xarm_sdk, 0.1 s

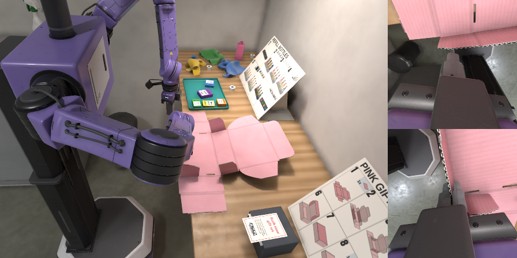R 374 -75 900, -1 13 -99, 100 4 0, 7. L 343 182 936, 1 -1 -100, -29 -96 0, 0. Base. Camera 341 -711 1632, 10 74 -66, 100 -6 7
right.set_servo_cartesian([373.6, -75.5, 899.8, 180.0, -7.2, 92.5])
right.set_gripper_position(63)
left.set_servo_cartesian([343.3, 182.0, 936.2, 179.8, -0.4, -16.7])
left.set_gripper_position(0)
base.move(0.0, 0.0, 0.0)

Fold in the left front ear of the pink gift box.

right.set_servo_cartesian([374.2, -75.9, 899.0, 180.2, -7.1, 92.7])
right.set_gripper_position(0)
left.set_servo_cartesian([368.1, 186.0, 911.1, 179.1, -0.6, -22.2])
left.set_gripper_position(1)
base.move(0.1, 0.0, 0.0)
